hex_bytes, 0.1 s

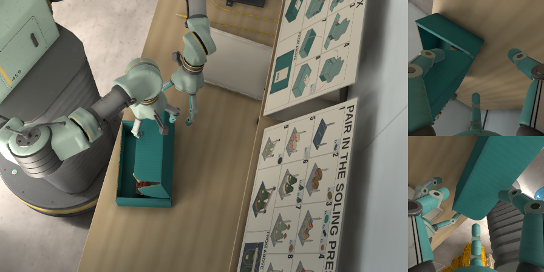R -93 1321 538, 1 100 0, -100 1 3, 85, tips 0 -56 147, 41 24 146, -41 24 146. L -19 1447 631, -22 90 -37, 55 43 72, 111, tips 0 64 147, 54 -31 147, -55 -32 147. Base. Camera 1593, 3 94 35, 100 -4 0

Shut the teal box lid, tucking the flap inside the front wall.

7FE7E78257F47FD80177780081F8007F27FA8008008008007FB7F480A8027FC7F2395800800800800800800800800800800800800
